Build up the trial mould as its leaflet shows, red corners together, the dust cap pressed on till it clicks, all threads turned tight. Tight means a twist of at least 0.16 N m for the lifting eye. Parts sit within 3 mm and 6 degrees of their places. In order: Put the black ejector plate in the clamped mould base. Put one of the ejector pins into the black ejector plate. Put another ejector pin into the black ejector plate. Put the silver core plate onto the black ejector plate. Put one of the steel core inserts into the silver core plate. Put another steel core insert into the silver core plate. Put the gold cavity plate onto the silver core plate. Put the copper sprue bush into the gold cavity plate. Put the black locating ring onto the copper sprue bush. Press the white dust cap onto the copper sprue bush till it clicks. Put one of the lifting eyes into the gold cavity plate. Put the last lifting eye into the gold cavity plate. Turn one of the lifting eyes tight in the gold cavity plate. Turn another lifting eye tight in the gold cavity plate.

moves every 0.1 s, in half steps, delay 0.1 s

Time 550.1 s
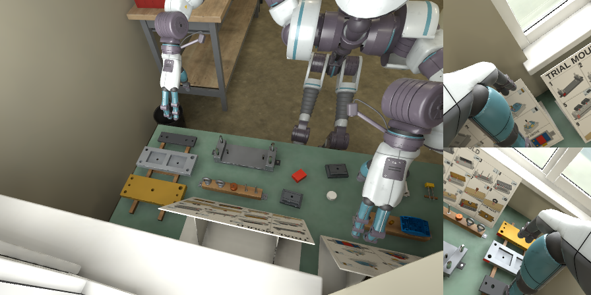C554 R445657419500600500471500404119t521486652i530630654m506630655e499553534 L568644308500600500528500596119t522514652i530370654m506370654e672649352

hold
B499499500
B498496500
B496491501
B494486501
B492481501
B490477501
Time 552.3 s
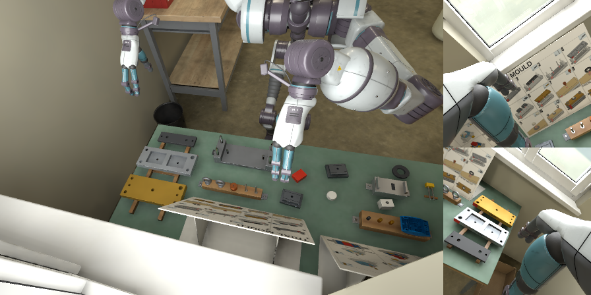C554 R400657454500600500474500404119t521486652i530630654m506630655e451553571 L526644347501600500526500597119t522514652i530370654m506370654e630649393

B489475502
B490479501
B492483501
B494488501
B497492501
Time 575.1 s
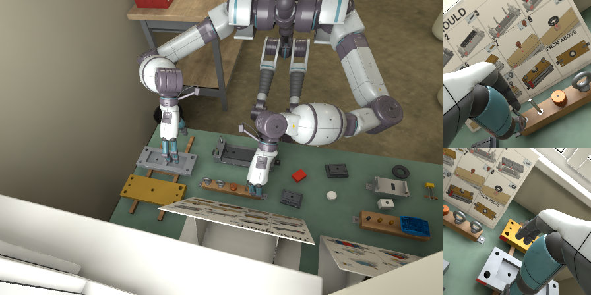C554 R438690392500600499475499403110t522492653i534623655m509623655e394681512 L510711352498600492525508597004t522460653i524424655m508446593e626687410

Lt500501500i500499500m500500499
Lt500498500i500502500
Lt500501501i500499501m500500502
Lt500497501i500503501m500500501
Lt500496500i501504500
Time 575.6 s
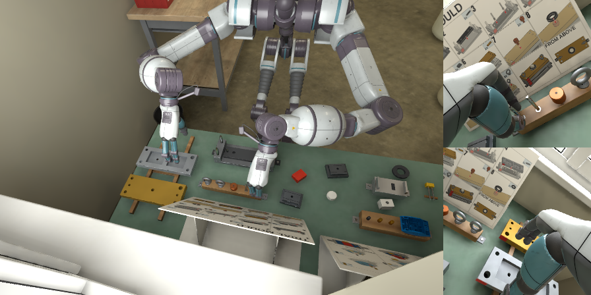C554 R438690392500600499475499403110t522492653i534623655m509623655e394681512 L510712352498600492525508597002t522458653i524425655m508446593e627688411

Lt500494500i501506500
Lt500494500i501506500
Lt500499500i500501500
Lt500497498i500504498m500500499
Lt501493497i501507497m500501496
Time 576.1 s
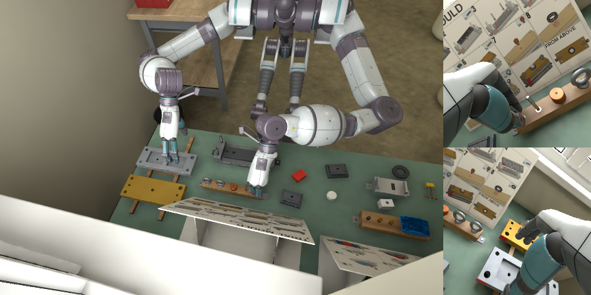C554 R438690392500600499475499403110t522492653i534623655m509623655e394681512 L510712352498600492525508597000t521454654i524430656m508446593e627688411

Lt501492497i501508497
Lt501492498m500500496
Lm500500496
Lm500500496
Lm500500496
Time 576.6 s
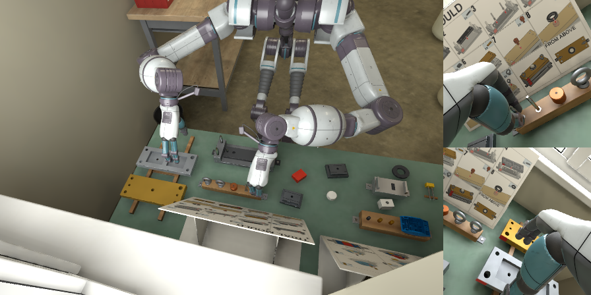C554 R438690392500600499475499403110t522492653i534623655m509623655e394681512 L510712352498600492525508597000t521453653i524431655m508446587e627688411

hold
Lm500500496
hold
L502500499m500500497
Lm500499498
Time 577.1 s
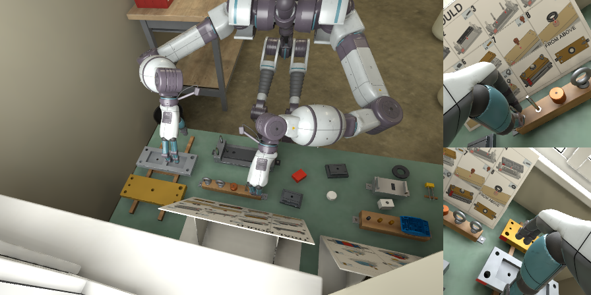C554 R438690392500600499475499403110t522492653i534623655m509623655e394681512 L510712352498600492525508597000t521453653i524431655m509446581e627688411

hold
Lm500498498
hold
L500496500
L500490500
L500482500
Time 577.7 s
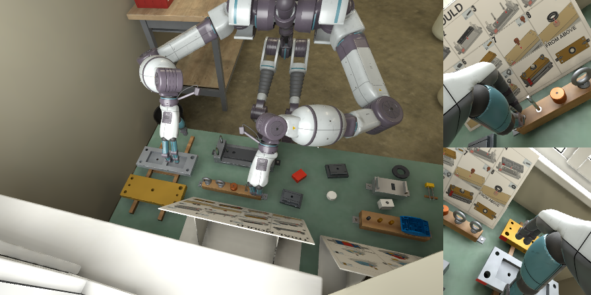C554 R438690392500600499475499403110t522492653i534623655m509623655e394681512 L510712352498600492525508597000t521453653i524431655m509444578e627688411

L500478500
L502470511497500500500
L508460533491500502500
L513458560487500503500e530492504
L517466586485500505500e535498507
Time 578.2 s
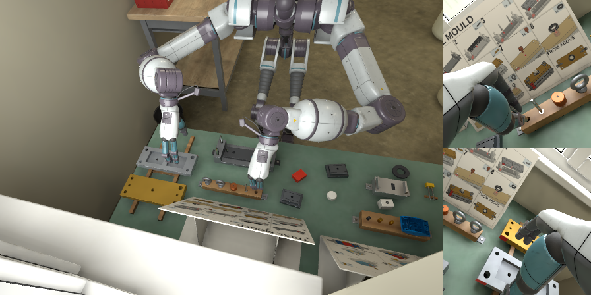C554 R437691392500600499475499403110t522492653i534623655m509623655e394681512 L511704356497599488525512596000t521453653i524431655m509444578e628686410

L512480606484500503500e529508509
L506492614484500503500e516516510
L499502609486500502500e504520507
L496510596489500502500e495520507
L498520574490500501500e495522507
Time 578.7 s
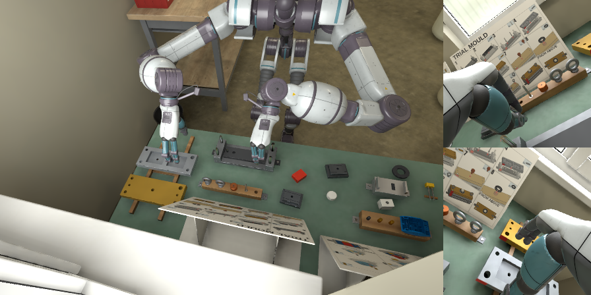C554 R438690392500600499475499403110t522492653i534623655m509623655e394681512 L513700381493596474524527593000t521453653i524431655m509444578e634688412

L498534547493500501500e499524508
L500536524496500501500e502520509
L499524508
L500510503
L500504500
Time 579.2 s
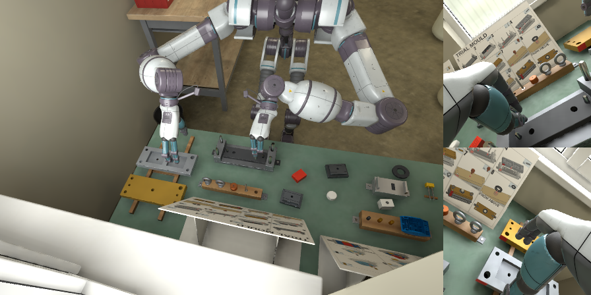C554 R438690392500600499475499403110t522492653i534623655m509623655e394681512 L513707390492595469524532592000t521453653i524431655m509444578e634693414

hold
hold
L503508516488500505500
L505514533475500508500
L507518539468500509500
L506516532470500508500
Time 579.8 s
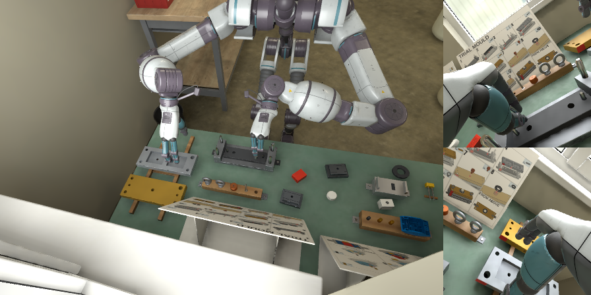C554 R438691392500600499475499403110t522492653i534623655m509623655e394681512 L513708393489592462523539589000t521453653i524431655m509444578e636696416

L504514520481500506500
L501512510491500502500e505504503
L501506507
L502502509502500499500
L501500502516500497500
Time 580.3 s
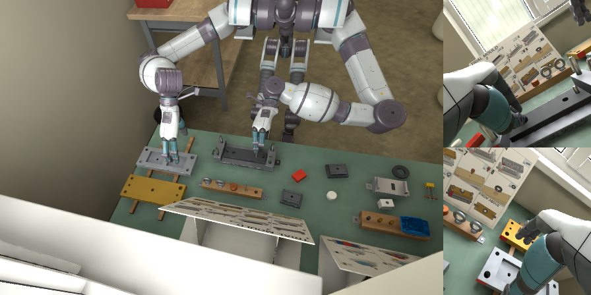C554 R438690392500600499475499403110t522492653i534623655m509623655e394681512 L514711397485585449521553582000t521453653i524431655m509444578e638699418

L498496491530500492500
L496494483539500490500e485480486
L494496481539500490500e484478485
L496496480537500491500e483482486
L496498483535502491500e481486487
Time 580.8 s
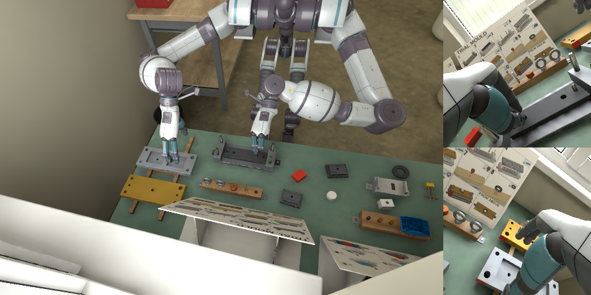C554 R438690392500600499475499403110t522492653i534623655m509623655e394681512 L514711396491595470523531592000t521453653i524431655m509444578e635696416

L496498483530502492500e482488492
L495500485524500495500e485492495
L498500491514500498500
L500500497
L500498500500500500500
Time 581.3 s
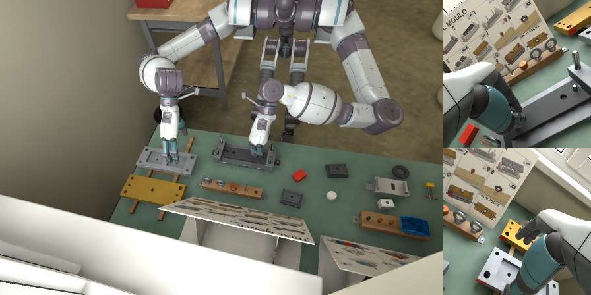C554 R438690392500600499475499403110t522492653i534623655m509623655e394681512 L513711393496600494525507597000t521453653i524431655m509444578e631694414

L500500500
hold
L500504500
L500504500
L500508500
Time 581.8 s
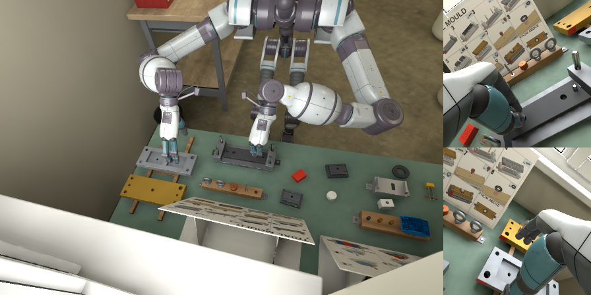C554 R438690392500600499475499403110t522492653i534623655m509623655e394681512 L513711393497600494525507597000t521453653i524431655m509444578e631694414

L500508500t501494498i501505498
L500506500t500498499i500502499
Lt500501500i500499500
hold
Lt500501500i500499500
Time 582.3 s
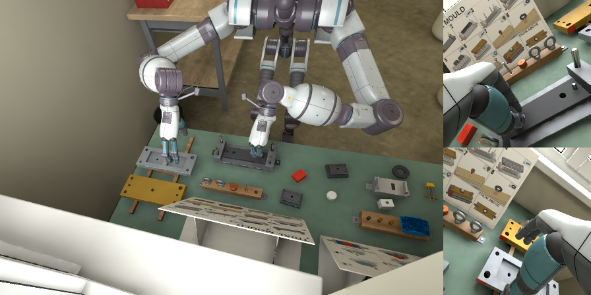C554 R438690392500600499475499403110t522492653i534623655m509623655e394681512 L513712393497600494525507597000t521454653i524430655m509444578e632695415

Lt500501500i500499500
Lt500503500i499497500
Lt500505500i499495500m500502503
Lm500501504
Lm500501509
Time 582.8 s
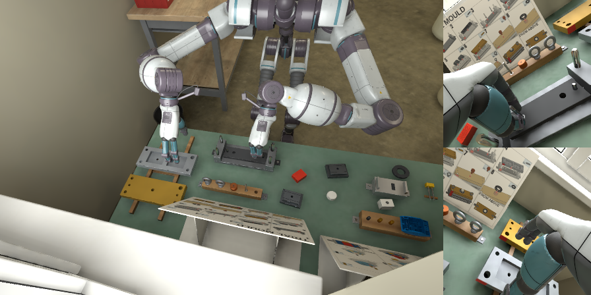C554 R438690392500600499475499403110t522492653i534623655m509623655e394681512 L513712393496600494525507597002t521458653i524427655m509444579e632695415

Lm500500505
Lm500503506
Lm500502505
hold
hold
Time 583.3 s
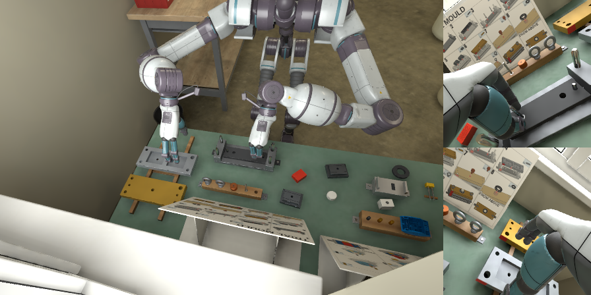C554 R438690392500600499475499403110t522492653i534623655m509623655e394681512 L513712393496600494525507597004t521460653i524424655m509448589e632695415

L500480500m500499502
L500460500
L500444500m500499502
R500500500 L499442498m500499501e486466483
L495444485
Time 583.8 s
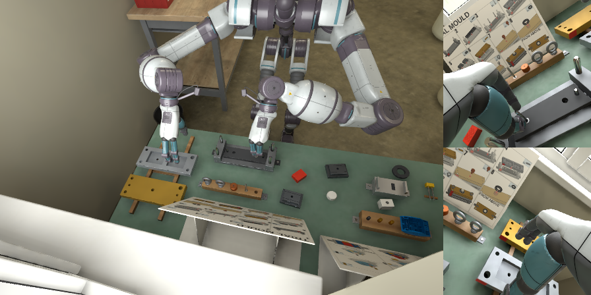C554 R438690392500600499475499403110t522492653i534623655m509623655e394681512 L513706393496600494525507597004t521460653i524424655m509447592e630692413

L490456467499500498500
L480474438
L473486414e477478488
L470494401499500498500e475478490
L469496400e472480490
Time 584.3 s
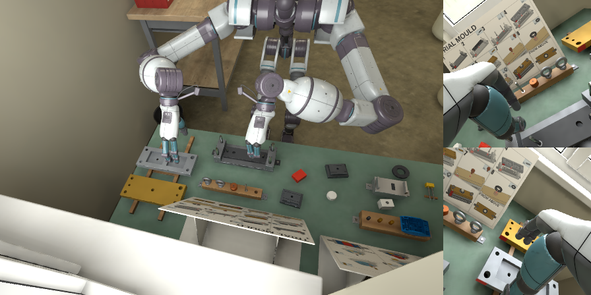C554 R438690392500600499475499403110t522492653i534623655m509623655e394681512 L510696382497600494525507597005t521460653i524424655m509446593e625685410

L469496403e468482491
L471500406e468486491
L476504423
L484512445
L492514472496500501500
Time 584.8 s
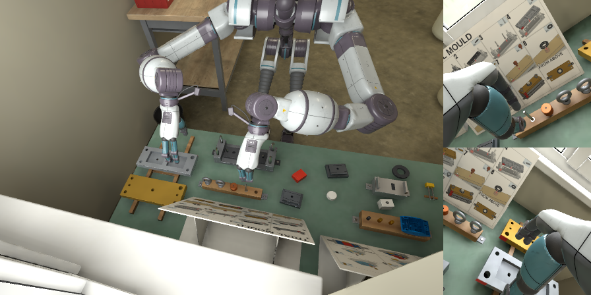C554 R438691392500600499475499403110t522492653i534623655m509623655e394681512 L502696358498600494525506597005t521460653i524424655m509446593e617681407

L498512491
L500508500
hold
hold
hold
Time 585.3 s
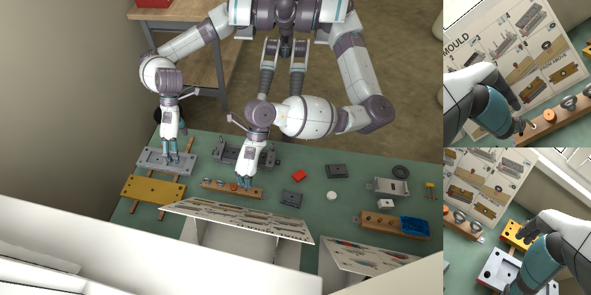C554 R438690392500600499475499403110t522492653i534623655m509623655e394681512 L501698354498600492525508596005t521460653i524424655m509446593e616682407

L500510500
L500520500
L500536500
L500544500
L500552500e507520508
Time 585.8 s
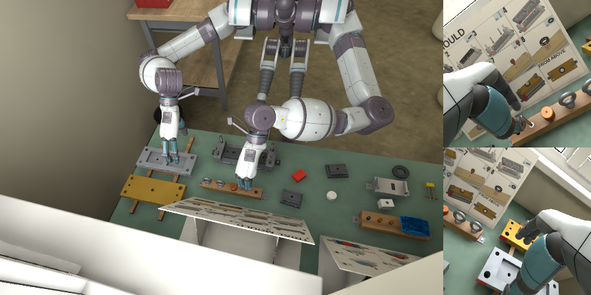C554 R438690392500600499475499403110t522492653i534623655m509623655e394681512 L501703354498600492525508596005t521460653i524424655m509446593e617684408

L500550500t500498500i500501500
L500534500t500497499i500502499
L501522502t501494498i501506498m500500497
L500508500t500499500i500500501m500499500
Lt500498500i500502500m500500499
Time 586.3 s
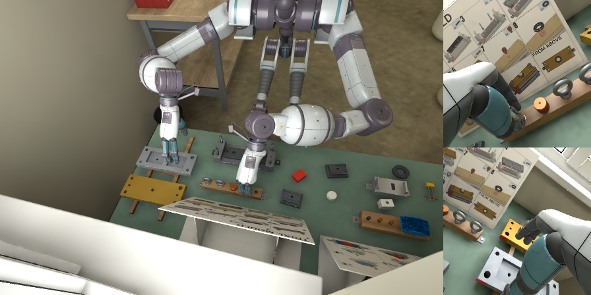C554 R438690392500600499475499403110t522492653i534623655m509623655e394681512 L501712354498600492525508596000t522456652i524428654m509446591e618688410

Lt500496499i500504499m500500496
Lt500500501i500501500m500500501
Lt500498501i500501501
Lt500501500i500499500
Lt501494498i501505498m500500498
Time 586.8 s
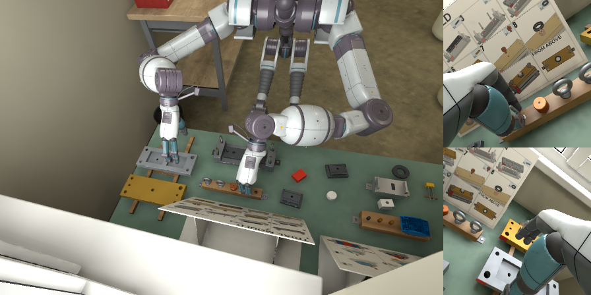C554 R438690392500600499475499403110t522492653i534623655m509623655e394681512 L501712354498600492525508596000t521455653i524428655m509446592e618689410

Lt500492498i501508498m500501496
hold
Lm500500496
Lt501493498m500500496
Li501507498m500500496
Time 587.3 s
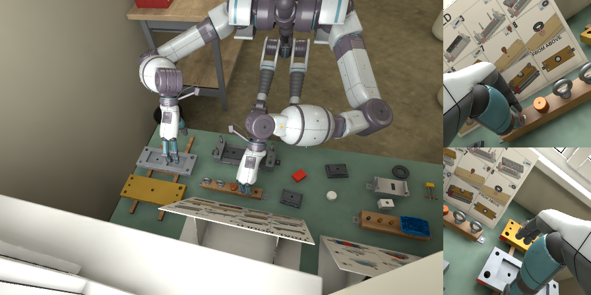C554 R438690392500600499475499403110t522492653i534623655m509623655e394681512 L501712354498600492525508596000t521453653i524430655m509446587e618689410

Lm500500496
hold
L500496500m500500496
L500490500
L500482500
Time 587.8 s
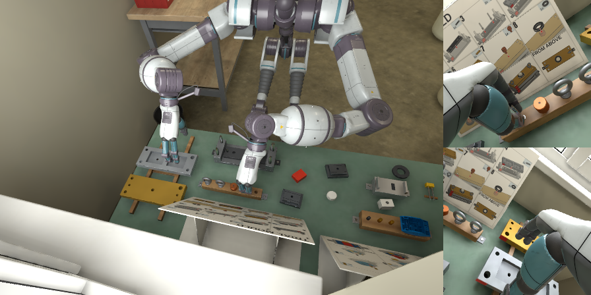C554 R438690392500600499475499403110t522492653i534623655m509623655e394681512 L501712354498600492525508596000t521453653i524430655m509446581e618689410

L500478500m500499498
L502474511497500500500
L508468533493500501500
L510470560489498502500e523496502
L505482585487498503500e522506504
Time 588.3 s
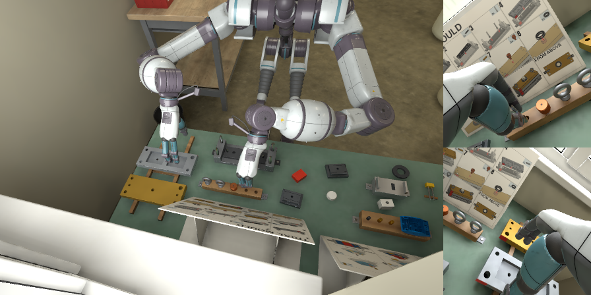C554 R437691392500600499475499403110t522492653i534623655m509623655e394681512 L502705358497599489525512596000t521453653i524430655m509445579e619687409

L490496601487500503500e505516506
L468504607486500502500e477522504
L453502604484500503500e456518501
L447502607484500503500e442516500
L454506593489500502500e443516502
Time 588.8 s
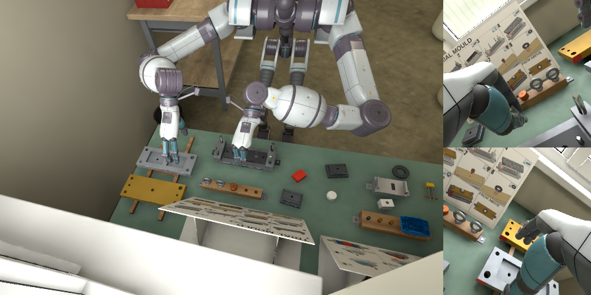C554 R438691392500600499475499403110t522492653i534623655m509623655e394681512 L496704383493597475524526594000t521453653i524431655m509445579e618690410

L465514573490500501500e453516504
L479518542e471514504
L489516520
hold
L500504500
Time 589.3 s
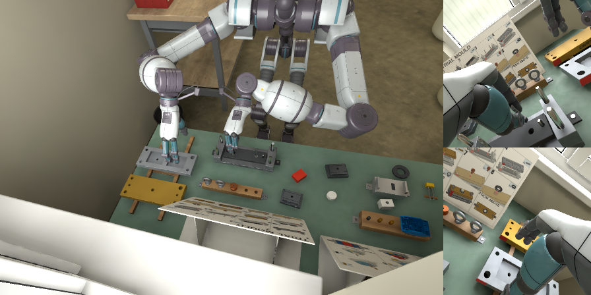C554 R438691392500600499475499403110t522492653i534623655m509623655e394681512 L489707396492595469524532592000t521453653i524431655m509445579e608694411

hold
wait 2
L502502509493500504500
L504506517484500506500
L506510522478500508500
L506510519478500508500
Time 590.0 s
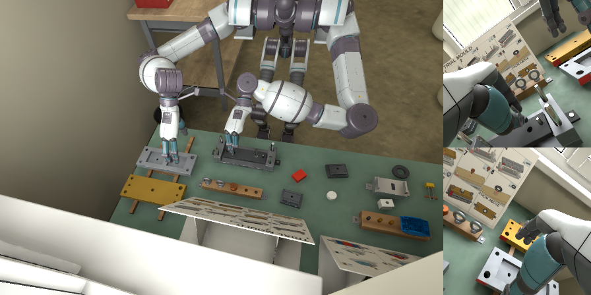C554 R438690392500600499475499403110t522492653i534623655m509623655e394681512 L490708398491593465523537590000t521453653i524431655m509445579e609695412

L506514522475500508500e514510504
L507516526472500508500e511508504
L504514520480500504500
L501512510
L501506507
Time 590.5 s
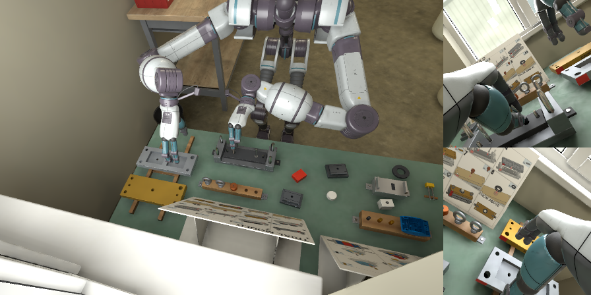C554 R438690392500600499475499403110t522492653i534623655m509623655e394681512 L491710403484583446520556580000t521453653i524431655m509445579e612698413

L502502509503500500500
L501498502516500497500
L498496491529500494500t502493498m500499499
L496494483537500491500e490490495
L494496481539500490500
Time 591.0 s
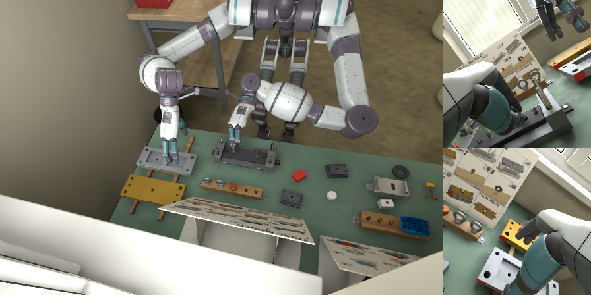C554 R438690392500600499475499403110t522492653i534623655m509623655e394681512 L491711403486588454521548585000t521453653i524431655m509445579e611699413

L494494481537500491500
L496498483536502493500
L497498481530502492500
L497500484523500493500e489492496
L498500491513500497500e492492497
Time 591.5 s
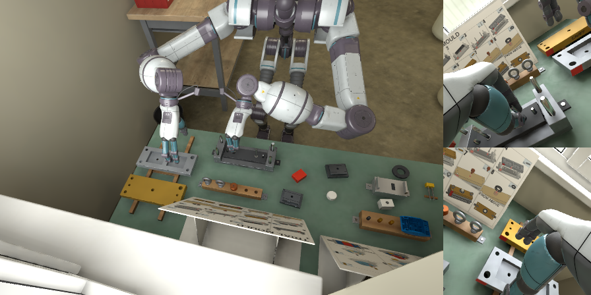C554 R438690392500600499475499403110t522492653i534623655m509623655e394681512 L490711400494599484524517595000t522453653i524431655m509444578e608698413

hold
hold
hold
L500502500
L500506500
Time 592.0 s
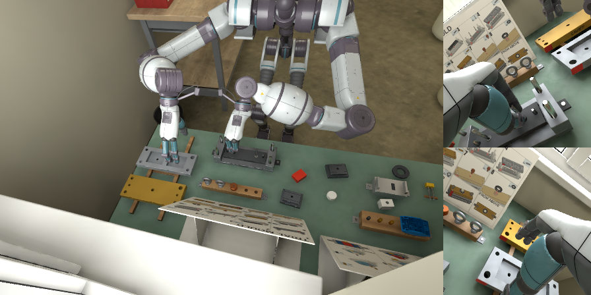C554 R438690392500600499475499403110t522492653i534623655m509623655e394681512 L490711399495599490525511596000t522453653i524431655m509444578e607697412

L500508500
L500508500t501495498i501505498
L500506500t500498500i500502500
Lt500501500i500499500
hold
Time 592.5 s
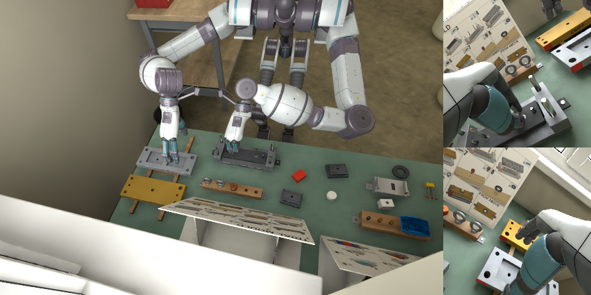C554 R438690392500600499475499403110t522492653i534623655m509623655e394681512 L490713399495599490525511596000t522454653i524430655m509444578e607698413

Lt500501500i500499500
Lt500501500i500499500
Lt500503500i499497500
Lt500504500i499496500
Lm500500502
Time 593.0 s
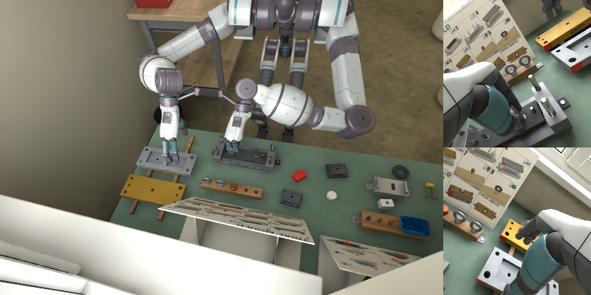C554 R438690392500600499475499403110t522492653i534623655m509623655e394681512 L490713399495599490525511596000t521456653i524428655m509444578e607698413

Lt500503500m500500505
Li500499500m500502510
Li500499500m500501505
Lm500503506
Lm500501505
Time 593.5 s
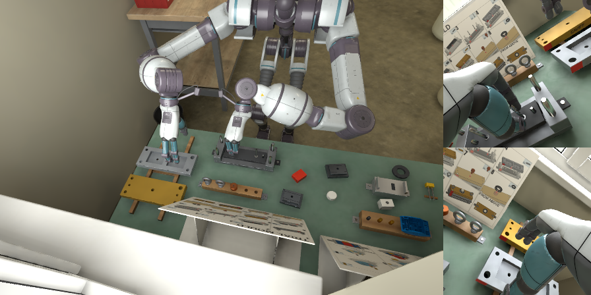C554 R438690392500600499475499403110t522492653i534623655m509623655e394681512 L490713399495599490525511596004t521460653i524424655m509446586e607698413

hold
hold
R467522502 L500480500m500499502
R435546504 L500460500
R415560505e483500557 L498444501e487468488
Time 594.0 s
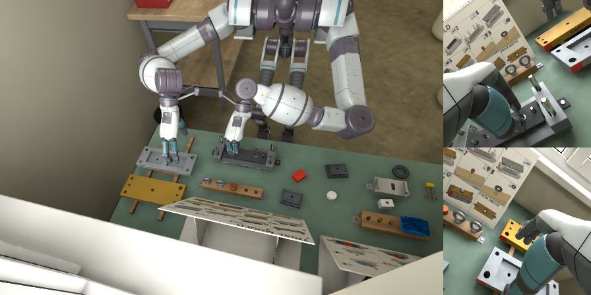C554 R436692392500600499475499403110t522492653i534623655m509623655e394681513 L490712399495599490525511596004t521460653i524424655m509446591e607698413

R419558504500500500500e485498550 L502440499e488466486
R436550503 L516442488502500499500e502466487
R457544503 L538452477504500499500e526474491
R480530501 L567466461504502499500e560480496
R493516501 L587480451504502499500e586488502
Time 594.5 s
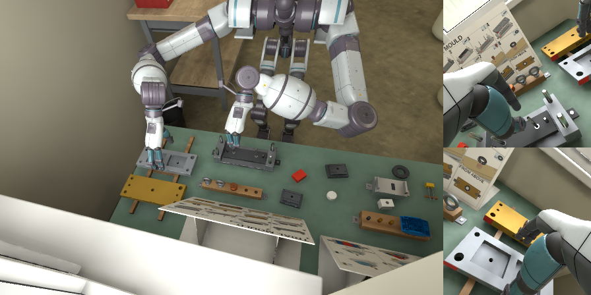C554 R418705393500600500475500403110t522492653i534623655m509623655e391682525 L493698397495599491525510596004t521460653i524424655m509446592e607690410

R500506500 L599488443503502497500e599490507
L599488443503502497500e598490513
L598490442506502498500e597490517
L598492442506502498500e596488520
L598496442506502498500e593490522
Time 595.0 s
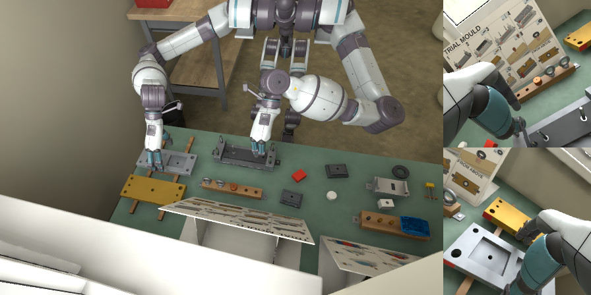C554 R417707393500600499475499403110t522492653i534623655m509623655e391682526 L517693383497600494527506596004t521460653i524424655m509446592e631687412

L599496443503502497500e589490526
L598494442503502497500e586488529
L597494444504502499500e582486530
L597494444504502499500e577484531
L592494447503502497500
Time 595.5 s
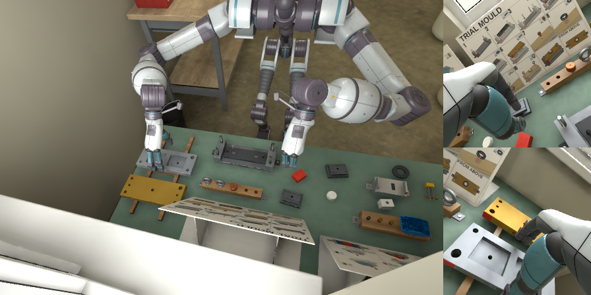C554 R417707394500600499475499403110t522492653i534623655m509623655e391682526 L542692369499600498529502596004t521460653i524424655m509446592e653684418

L559494464502502499500
L522498486
hold
hold
hold
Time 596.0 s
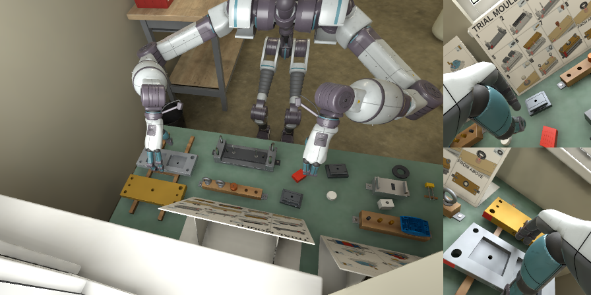C554 R417707394500600500475499403110t522492653i534623655m509623655e391682526 L555691361500600500530500595004t521460653i524424655m509446592e663682422

hold
hold
L500500500
R500500500
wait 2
Lt500502500i500497500m500500501
Lt500513503i500484503m499498514
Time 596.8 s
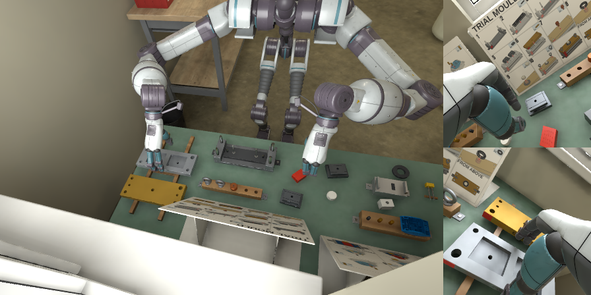C554 R417707393500600500475499403110t522492653i534623655m509623655e391682526 L555691361500600500530500595005t521460653i524424655m509446593e662682422

Lt500531503i502467503m498486539
Lt500540501i505460500m499451556
Lt500539496i508468497m501435545
Lt500526495i508479495m502447520
Lm502472502
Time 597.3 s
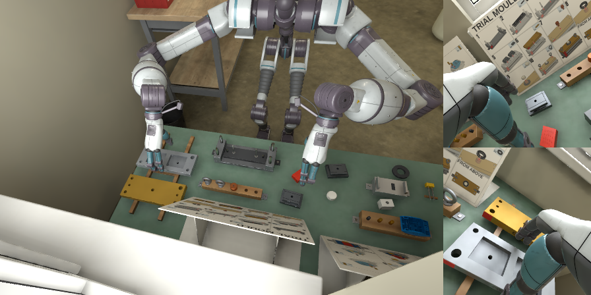C554 R417707393500600500475499403110t522492653i534623655m509623655e391682526 L555691361500600500530500595100t521505654i530378656m508392655e662682422

Lm501485499
hold
R500504500 Lt500492501i501499499m500506500
R500512500 Lt500488501i501503499m500512500
R500524500 Lt500486501i500505499m500512500
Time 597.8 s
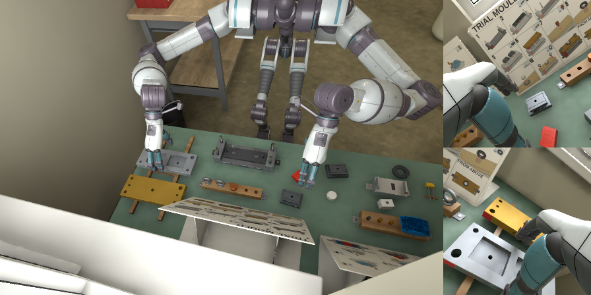C554 R417708393500600500475499403110t522492653i534623655m509623655e391682526 L555691361500600500530500595112t521509653i533378656m509376654e662682422

R500536500 Lt500488500i500506498m500509500
R500538500t500502500i500498500m500498500 Lt500489500i500507499m500509500
R500530500t500503501i500499500m500499500 Lt500489500i500509500m500510500
R500514500t499500500i500501500 Lt500489500i500510500m500511500
Ri500501500 Lt500489500i500511500m500511500
